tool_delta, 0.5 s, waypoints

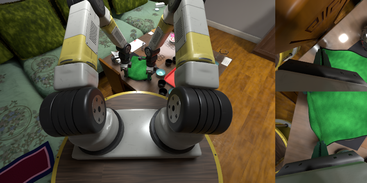R 90 743 655, 0 100 0, 17 0 99, 4. L -90 743 686, 0 100 1, 17 -1 98, 5. Camera 1391, 0 82 58, 100 0 0

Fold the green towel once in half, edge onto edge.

R500500470500500500501 L500500469501500500501
